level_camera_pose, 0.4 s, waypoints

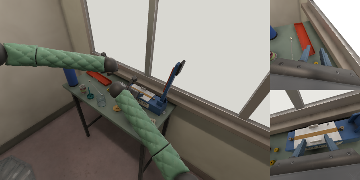R 22 608 688, 49 62 62, 79 0 -62, 61. L -178 564 863, -21 64 74, 96 0 27, 33. Camera 1408, 1 65 76, 100 -1 0
R506652422549562562579500438061 L455641466479564574596500527033

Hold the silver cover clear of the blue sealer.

R506652422549562562579500438021
